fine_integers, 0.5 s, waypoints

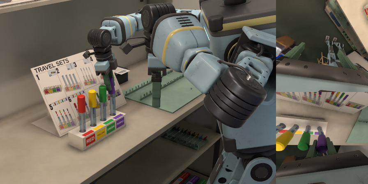R 469 -170 195, -17 -9 -98, -22 -97 13, 29. L 280 324 381, 0 0 -100, 0 -100 0, 110. Base. Camera 280 1299 807, 5 -92 -40, -100 -5 1
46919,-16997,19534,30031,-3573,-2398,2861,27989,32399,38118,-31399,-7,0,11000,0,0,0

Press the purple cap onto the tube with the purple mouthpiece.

46493,-17244,19340,30216,-3588,-2057,0,27955,32404,38068,-31370,-3,28,11000,-2,-2,-4
